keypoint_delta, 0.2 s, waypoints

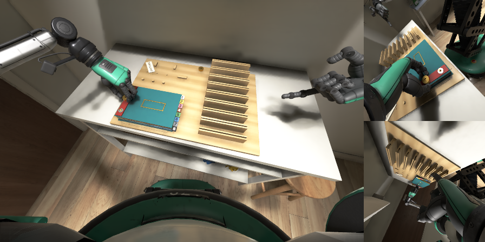R 314 207 262, -90 -27 34, -31 95 -6, 56, tips 17 21 106, 26 143 97, 6 40 64, -10 38 59, -21 38 54. L -215 379 320, -1 100 -1, -95 0 30, 25, tips 15 -27 124, 25 -66 126, 6 -67 125, -10 -43 56, -22 -42 51. Base. Head 1 52. Camera 446, 0 87 49, 100 0 0

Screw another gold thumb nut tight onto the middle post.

R500500500498505501501497501i500499500m500500501r500500500l500500500 L501499499501501464502501538t500501500i499497499m500499500r500501503l500501503 B500500500 E500500
